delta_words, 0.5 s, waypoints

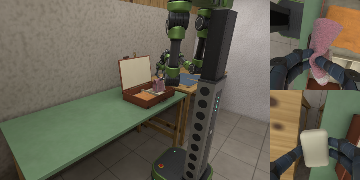R 486 463 1808, 0 100 0, -46 0 -89, 41, tips 0 -28 144, 12 30 146, -12 30 146. L 242 422 1432, 4 100 -4, -80 6 60, 1, tips 0 9 142, 12 -11 145, -12 -9 144. Base. Camera 665, 1 35 94, 100 -2 0

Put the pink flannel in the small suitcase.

R right 25 up 1 away 11 cw 2 close 15t500511498i500490498m500491498 L right 54 away 20 tipnear 1 cw 2 tipright 1 close 1t500478487i500520491m500519490 B500500500
